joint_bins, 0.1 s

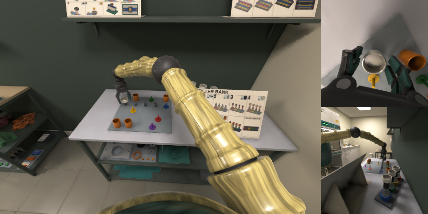R joints 106 -6 39 47 -39 -69 16, 962 97 69, 0 0 -100, 32 -95 0, 72. Torso joints 636. Base. Head -13 40. Camera 133 -19 644, 75 -17 -64, -22 -98 0

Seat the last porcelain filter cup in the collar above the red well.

128 128 128 128 128 128 128 109 128 128 128 128 128 128
